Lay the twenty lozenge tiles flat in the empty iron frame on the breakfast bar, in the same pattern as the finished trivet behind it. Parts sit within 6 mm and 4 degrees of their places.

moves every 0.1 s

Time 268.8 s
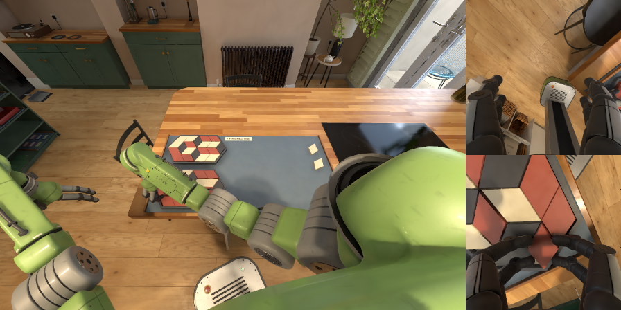C554 R424673328499600500448500415026t518478631i518520631m482520631r482479632e490621289 L363642297500600500575500567126t518574647i518426647m482426647r482574647e418605248 E475553

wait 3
Rt500503499i500495499m500495498r500506498
Rt500500501i500499500m500499500r500501500
R501498499t500499500i500501500m500501500r500499500
R501496499t500498500i500502500m500502500r500498500
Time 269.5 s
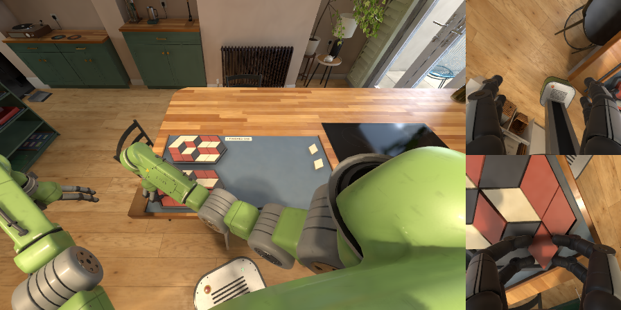C554 R423672328499600500448500415027t518478631i518520631m482520631r482478632e490621289 L363642297500600500575500567126t518574647i518426647m482426647r482574647e417605248 E475553

R502490500t500497500i500503500m500503500r500497500
R504486500t500494500i500508500m500508500r500493500
R513486502500497500500t500492500i500509499m500509499r500492499
R525489504500493500500
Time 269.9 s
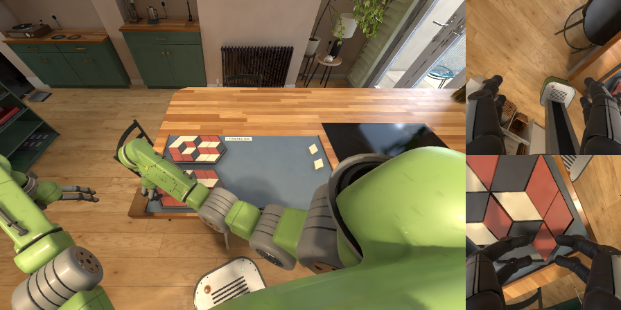C554 R426668329499600501450500414039t518472631i518527631m482527631r482473632e492620289 L363642297500600500575500567126t518574647i518426647m482426647r482574647e418605248 E475553

R540493507500490499500t500497500
R550494510500489499500
R553496511500488500500
R554498510500488499500
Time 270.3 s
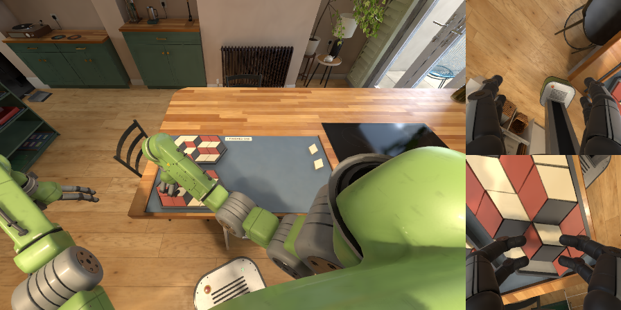C554 R444665333499600501464500407046t518469631i518531630m482531631r482469631e504624287 L363642297500600500575500567126t518574647i518426647m482426647r482574647e417605248 E475553

R554499510500488499500
R553500511500488499500
R553500511500487499500
R554500511500487499500
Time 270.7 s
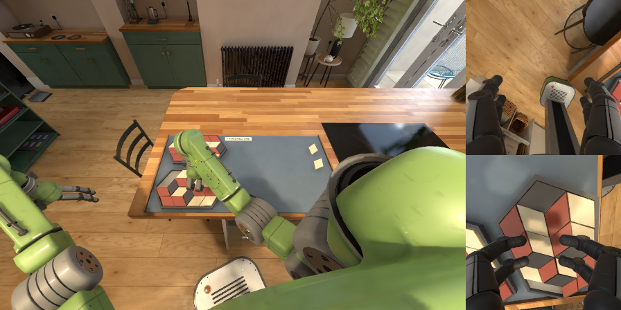C554 R467665338499600501482500402046t518469631i518531630m482531631r482469631e518626283 L363642297500600500575500567126t518574647i518426647m482426647r482574647e417605248 E475553

R554500511500488499500
R554501511500488499500
R554500511500488499500
R554500510500488499500
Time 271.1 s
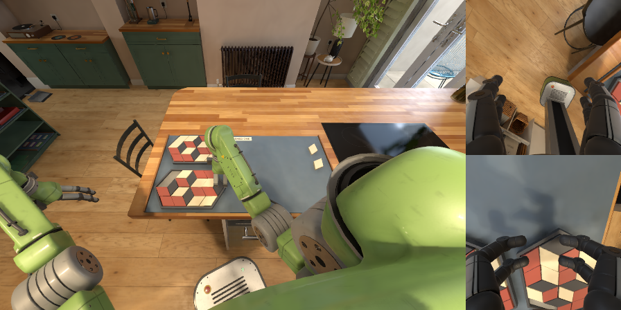C554 R490665343498600500500500400046t518469631i518531630m482531631r482469631e528625279 L363642297500600500575500567126t518574647i518426647m482426647r482574647e417605248 E475553

R553501510500488498500
R553501511500488498500
R554500511500488499500
R554500511500488499500
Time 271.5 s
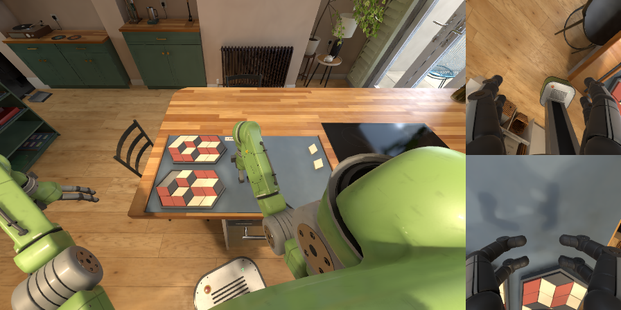C554 R513665347499600500518500402046t518469631i518531630m482531631r482469631e534623276 L363642297500600500575500567126t518574647i518426647m482426647r482574647e417605248 E475553

R553500510500488499500
R553500510500488499500
R553500511501488499500
R554500511501487499500
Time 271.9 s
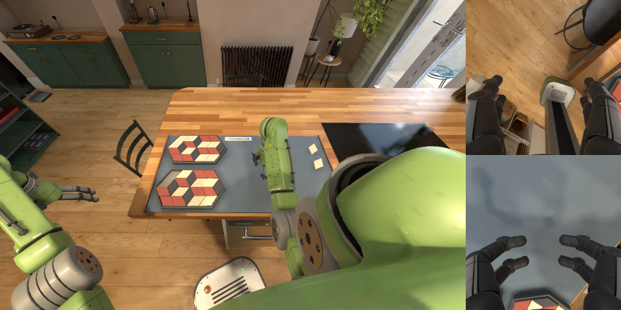C554 R535665352499600500536500407046t518469631i518531630m482531631r482469631e538620277 L363642297500600500575500567126t518574647i518426647m482426647r482574647e417605248 E475553

R553500510500488499500
R553500510500488499500
R553499511501488499500
R553499511501488499500
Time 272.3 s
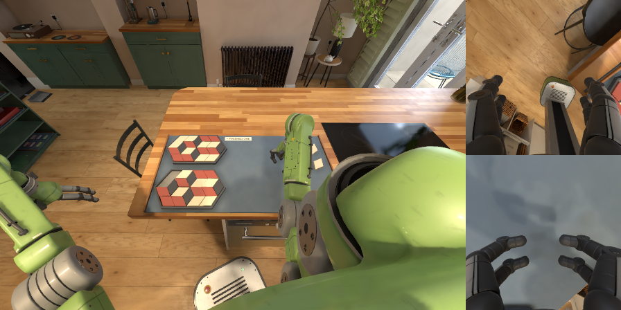C554 R558665357499600500552500415046t518469631i518531630m482531631r482469631e543618283 L363642297500600500575500567126t518574647i518426647m482426647r482574647e417605248 E475553

R553499511500488499500
R552500510500488499500e519487520 Le500501501
R553502510501488499500
R553504510501488499500
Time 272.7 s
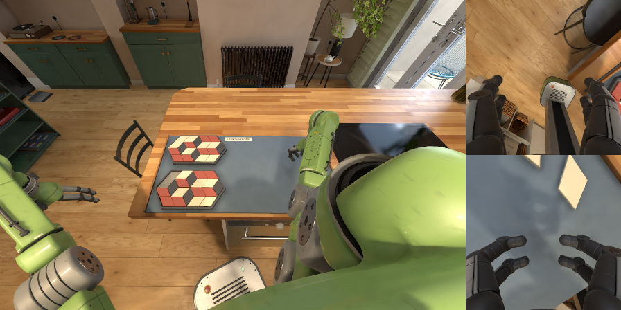C554 R581666362499600500567500426046t518469631i518531630m482531631r482469631e552614291 L363643297500600500575500567126t518574647i518426647m482426647r482574647e417606248 E475553

R552508510500488499500
R550510510501488499500
R538512508501490500500
R525512505501493499500
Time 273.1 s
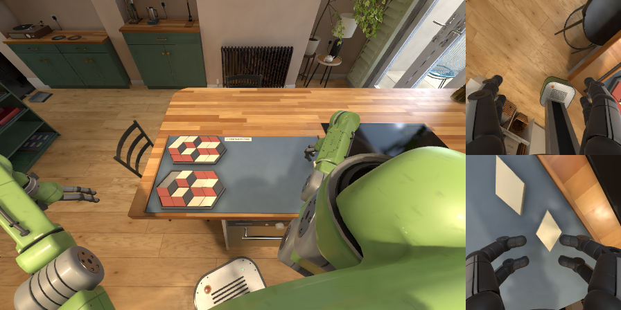C554 R601671366499600499579500438046t518469631i518531630m482531631r482469631e562611300 L363643297500600500575500567126t518574647i518426647m482426647r482574647e416606248 E475553

R512508502501496499500
R503503500
hold
hold
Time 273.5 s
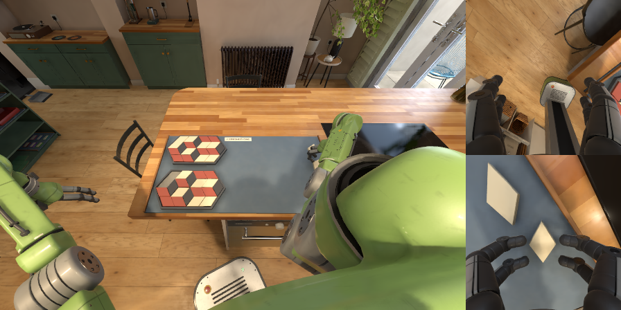C554 R605673367500600500581500441046t518469631i518531630m482531631r482469631e564612301 L363643297500600500575500567126t518574647i518426647m482426647r482574647e416606248 E475553

R500499499
hold
hold
hold
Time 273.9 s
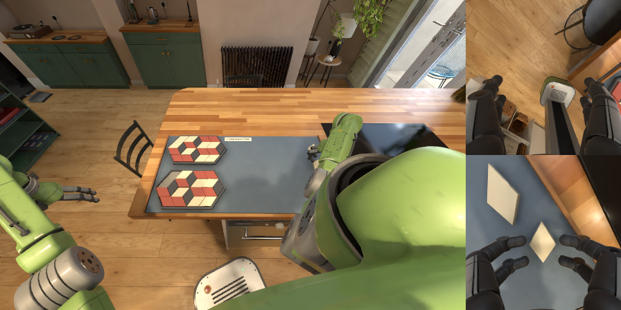C554 R605673367500600500581500441046t518469631i518531630m482531631r482469631e564612301 L363643297500600500575500567126t518574647i518426647m482426647r482574647e416606248 E475553

R499499498
R498499498
hold
hold
hold
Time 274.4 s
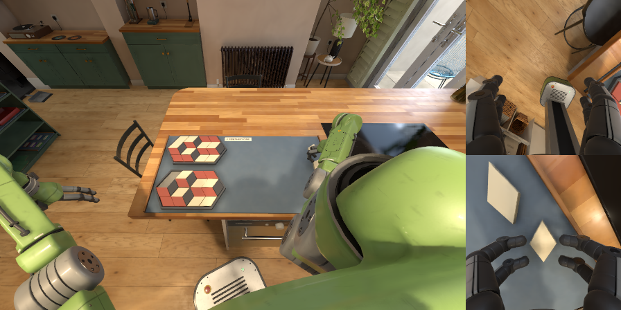C554 R604673367500600500581500441046t518469631i518531630m482531631r482469631e564612301 L363643297500600500575500567126t518574647i518426647m482426647r482574647e416606248 E475553

R499508499t500504500i500495500m500495500r500505500e500509501
R499515500
R499511500i500495500m500495500r500505500
Rt500505500i500495500m500495500r500505500
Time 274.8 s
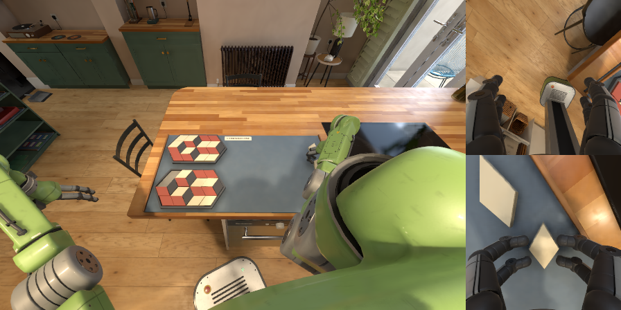C554 R604676367500600500581500441038t518472631i518526630m482527630r482473631e564613301 L363641297500600500575500567126t518574647i518426647m482426647r482574647e416605248 E475553

R500500498i500495500m500495500r500505500
Ri500495500m500495500r500505500
Rt500503500i500495500m500495500r500505500
Rt500503500i500495500m500495500r500505500
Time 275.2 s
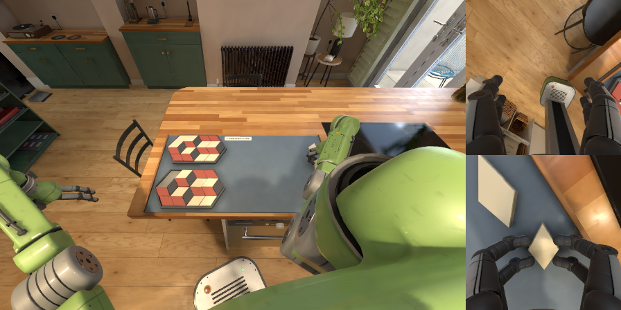C554 R604676367500600500581500441028t518477631i518521630m482521630r482479631e564614301 L363642297500600500575500567126t518574647i518426647m482426647r482574647e416605248 E475553

Rt500503500i500500501m500498500r500501500
Rt500501500i500501500m500501500
Rt500501498i500496498m500496498r500504497
R500499499t500503497i500493496m500492496r500508496
R500497499t500504497i500490495m500490495r500510495
R500494499i500490496r500510496
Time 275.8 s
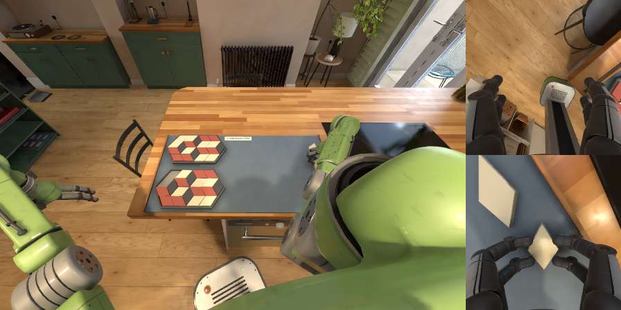C554 R604676367500600500581500441027t518478630i518521631m482521631r482479631e564613301 L363642297500600500575500567126t518574647i518426647m482426647r482574647e416605248 E475553

R500489499
R498485498i500491496m500490496
R488482497500501500500
R475480495500502500500
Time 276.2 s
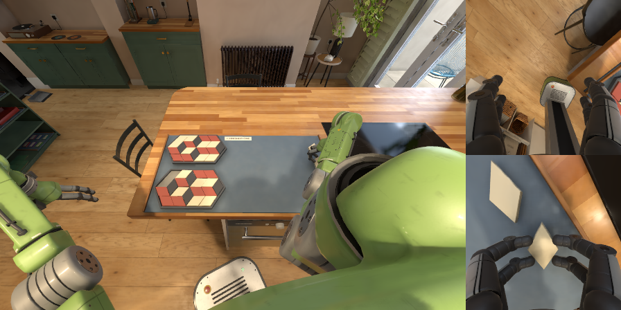C554 R602671367500600500580500441027t518478630i518521631m482520631r482479631e562612300 L363642297500600500575500567126t518574647i518426647m482426647r482574647e416605248 E475553

R461483493500503500500
R452487491500503500500
R448492491499503500500
R447495491499503501500
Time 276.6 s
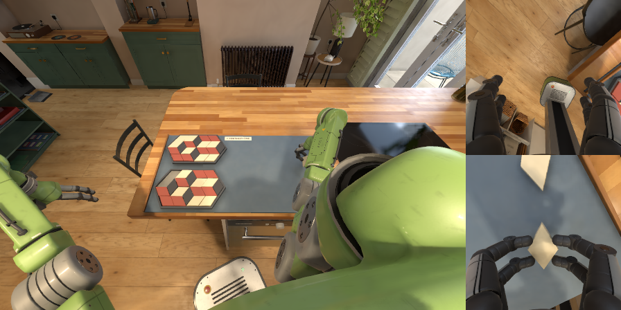C554 R583665364501600500578500437027t518478630i518521631m482520631r482479631e553613293 L363642297500600500575500567126t518574647i518426647m482426647r482574647e417605248 E475553

R447498491500504501500
R447499491500504501500
R448500491500503501500
R448500491499503501500
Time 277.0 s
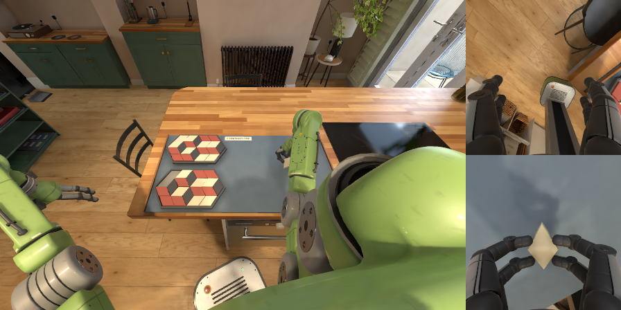C554 R560664360500600501574500433027t518478630i518521631m482520631r482479631e544616286 L363642297500600500575500567126t518574647i518426647m482426647r482574647e417605248 E475553

R447500491499504501500
R447500492500504501500e487508492
R448500491500503501500e488508494
R449499491500503501500
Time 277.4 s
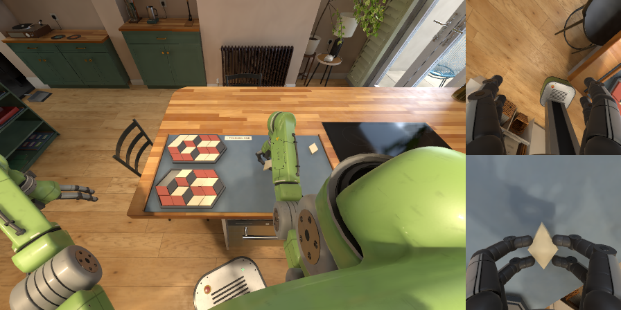C554 R537664357500600500571500429027t518478630i518521631m482520631r482479631e539618281 L363641297500600500575500567126t518574647i518426647m482426647r482574647e417604249 E475553

R449498492500503501500
R448500491500503501500
R448500491500504501500
R449499492500504501500
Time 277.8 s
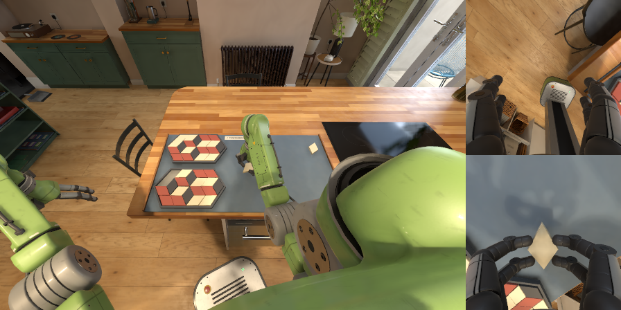C554 R515663353500600500567500426027t518478630i518521631m482520631r482479631e534619281 L363640297500600500575500567126t518574647i518426647m482426647r482574647e417604249 E475553

R449499492500503501500
R448499491500503501500
R449500491500503501500
R449500491500503501500
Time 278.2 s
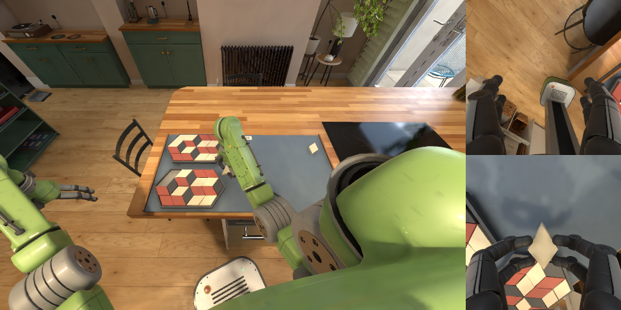C554 R492663350500600500563500422027t518478630i518521631m482520631r482479631e527620283 L363641297500600500575500567126t518574647i518426647m482426647r482574647e417604249 E475553

R449499492500504501500
R449499492500504501500
R449499492500503501500
R449499492500503501500e473492511
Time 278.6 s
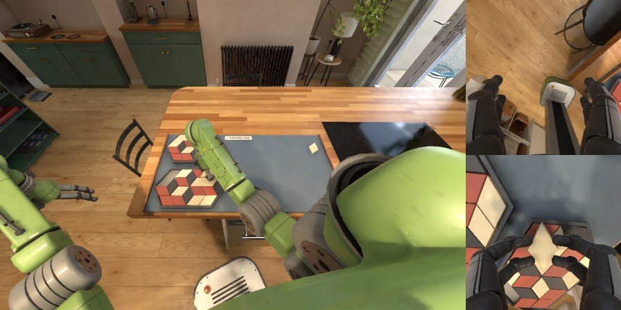C554 R469663346501600500559500419027t518478630i518520631m482520631r482479631e517620288 L363641297500600500575500567126t518574647i518426647m482426647r482574647e417604248 E475553

R449499492500503501500e471492511 Le499498501
R450499491500503501500
R450500491500503501500t500504498i500491497m500490494r500511495
R449500492500504501500
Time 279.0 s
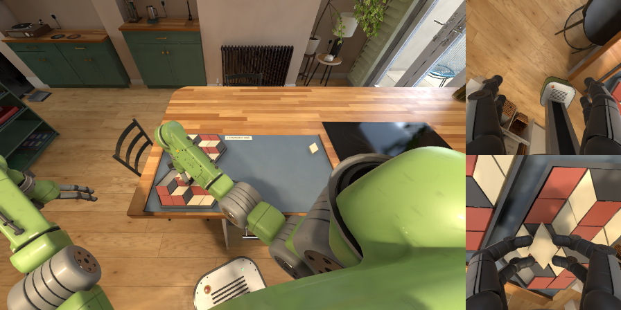C554 R447664342501600500555499416027t518478630i518520631m482520631r482478631e503616292 L363640297500600500575500567126t518574647i518426647m482426647r482574647e417603248 E475553

R449502493500504501500
R451504493501503502500
R463505494501502502500
R477505496500502501500
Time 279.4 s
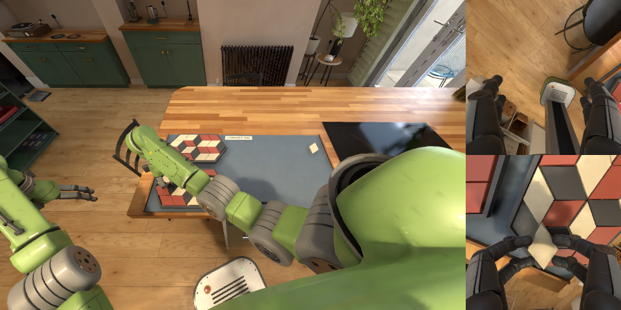C554 R426666339501600500551499414027t518478631i518520631m482520631r482478631e490612295 L363641297500600500575500567126t518574647i518426647m482426647r482574647e418603248 E475553

R490503499
R498501500
hold
R502499500501500501500
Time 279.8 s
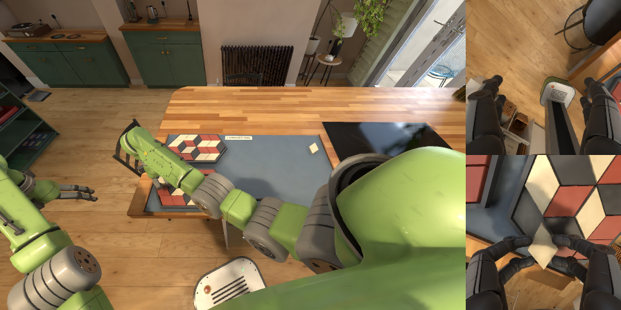C554 R423667339501600499550499413027t518478631i518520631m482520631r482478631e487611296 L363640297500600500575500567126t518574647i518426647m482426647r482574647e417603248 E475553

hold
hold
hold
hold
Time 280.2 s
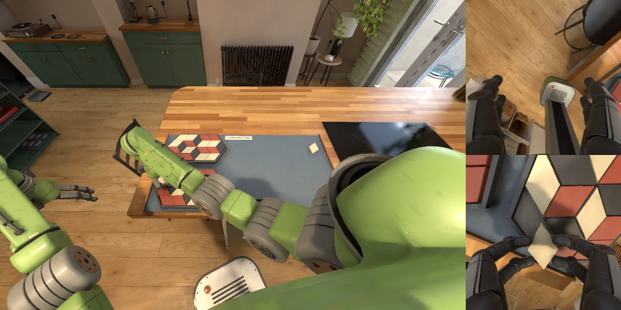C554 R423667339500600500550500413027t518478631i518520631m482520631r482478631e487611296 L363640297500600500575500567126t518574647i518426647m482426647r482574647e417603248 E475553

R503499500
R504498501
hold
hold
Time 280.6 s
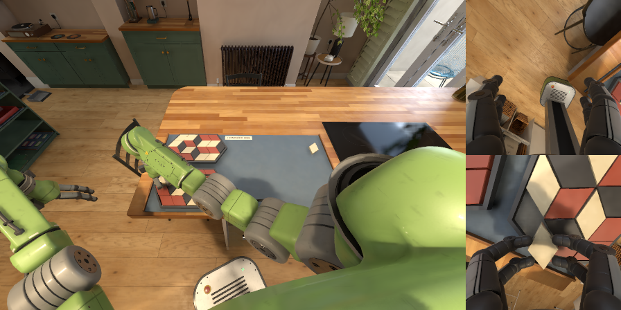C554 R424667339500600500550500413027t518478631i518520631m482520631r482478631e487611296 L363640297500600500575500567126t518574647i518426647m482426647r482574647e417603248 E475553

hold
R501502499500501500500
R501505499500502501500
R501506499
R502505499
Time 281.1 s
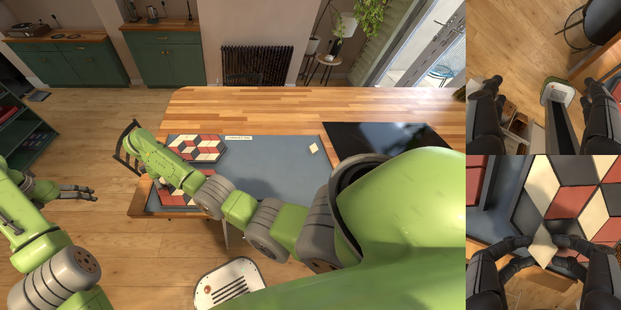C554 R423669339499600500548500412027t518478631i518520631m482520631r482478631e488612296 L363640297500600500575500567126t518574647i518426647m482426647r482574647e417603248 E475553

R503503499
R504502498
R503502498
R502502499
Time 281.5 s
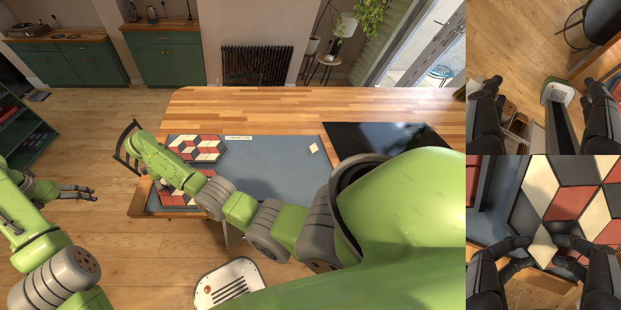C554 R424670339499600500548500412027t518478631i518520631m482520631r482478631e488613295 L363640297500600500575500567126t518574647i518426647m482426647r482574647e417603248 E475553

hold
R502500499
hold
hold
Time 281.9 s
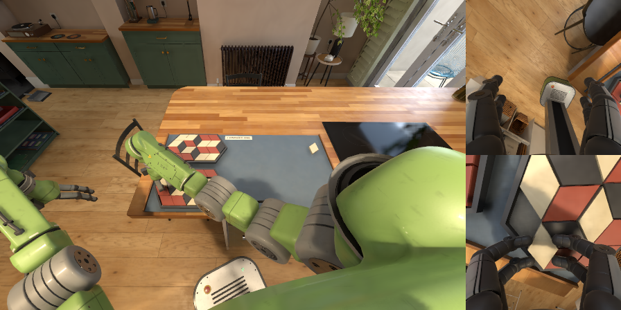C554 R424671339499600500548500412027t518478631i518520631m482520631r482478631e489614295 L363640297500600500575500567126t518574647i518426647m482426647r482574647e417603248 E475553

hold
R502498499t500502499i500496498m500495497r500506497
Rt500501500i500499500m500499500r500501500
R501497500t500499500i500501500m500501500r500499500
R501496500t500498500i500502500m500502500r500498500
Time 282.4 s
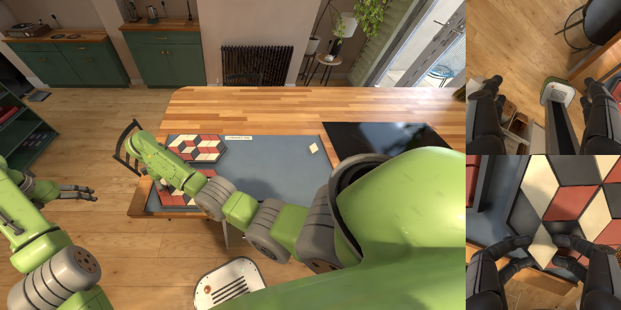C554 R424670339499600500548500412027t518477631i518521631m482521631r482478631e488614295 L363640297500600500575500567126t518574647i518426647m482426647r482574647e417603248 E475553

R502491499t500497500i500503500m500503500r500497500
R504487500t500494500i500507500m500507500r500494500
R513486503500499500500t500493500i500509500m500509500r500492500
R525488506500497500500
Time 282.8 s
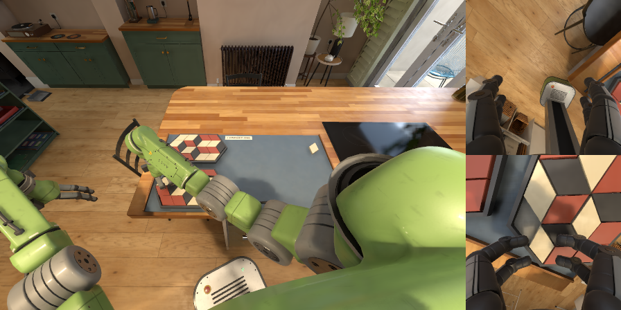C554 R428665340499600500549501413041t518471631i518528631m482528631r482472631e490613295 L363641297500600500575500567126t518574647i518426647m482426647r482574647e418603248 E475553

R539492509500496500500
R549494513500495500500
R554496514500495499500
R554498515500495499500
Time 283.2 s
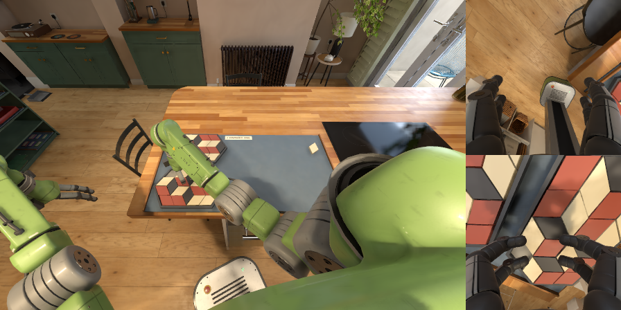C554 R448663346499600501555501417046t518469631i518531631m482531631r482469631e502617294 L363640297500600500575500567126t518574647i518426647m482426647r482574647e417603248 E475553

R554499515500494499500
R553499514500494499500
R553500514500495499500
R554500515499495499500
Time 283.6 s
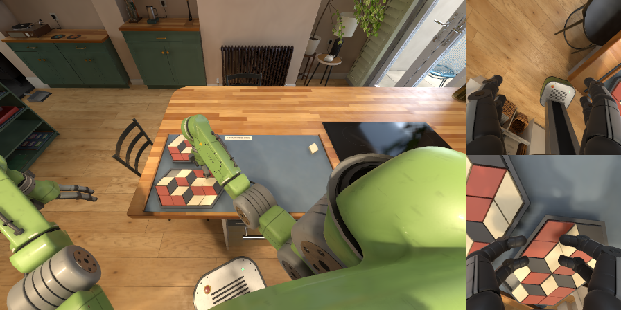C554 R470663352499600500562501422046t518469631i518531631m482531631r482469631e515619292 L363640297500600500575500567126t518574647i518426647m482426647r482574647e417603248 E475553

R554500515500495499500
R553500514500495499500
R553500514500495499500
R553500514500494499500
